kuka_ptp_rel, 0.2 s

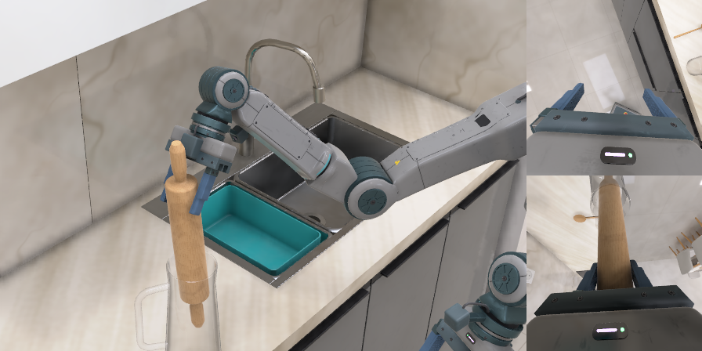R joints 66 -9 68 23 -105 -29, 800 -46 433, 36 49 -79, -76 65 6, 55. L joints -7 137 140 -95 43 86, 440 374 399, 41 15 -90, 34 -94 0, 110. Torso joints 923. Camera 785 1169 1342, -8 -81 -57, -100 8 3

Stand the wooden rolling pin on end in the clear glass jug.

R: PTP_REL {A1 -2.86, A2 -0.24, A3 1.40, A4 -0.64, A5 1.16, A6 -0.93}
R: GRIP(45.2)
L: PTP_REL {A1 0.11, A2 -0.42, A3 -0.02, A4 -0.07, A5 0.33, A6 -0.17}
